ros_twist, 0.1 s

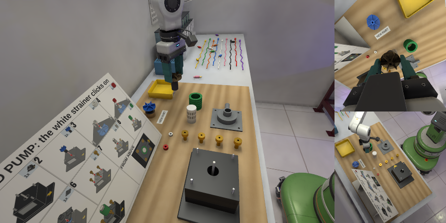R 812 -91 215, -1 0 -100, -43 -90 0, 55. Base. Camera 691 446 494, 23 -74 -63, -97 -21 -10

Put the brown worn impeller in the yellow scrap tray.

twist: {linear: {x: 0.101, y: -0.202, z: -0.040}, angular: {x: 0.03, y: 0.03, z: -0.25}}
gripper: {position: 0.047}
cmd_vel: {linear: {x: 0.000, y: 0.000}, angular: {z: 0.00}}
